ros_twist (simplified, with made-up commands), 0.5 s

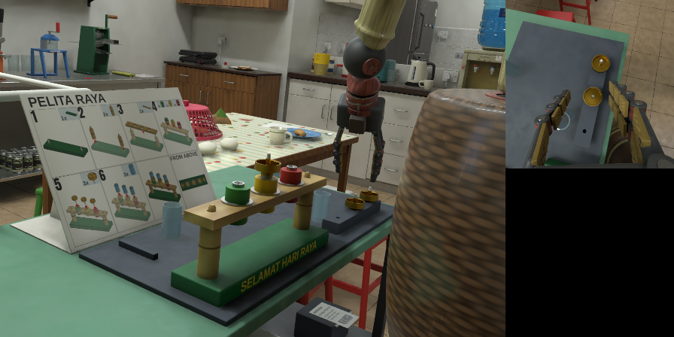R 483 -362 138, 17 -43 -89, -93 -38 0, 67. Camera -76 680 410, 62 -75 -25, -75 -65 9

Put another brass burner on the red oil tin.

twist: {linear: {x: 0.007, y: -0.143, z: -0.049}, angular: {x: -0.13, y: -0.05, z: -0.03}}
gripper: {position: 0.067}
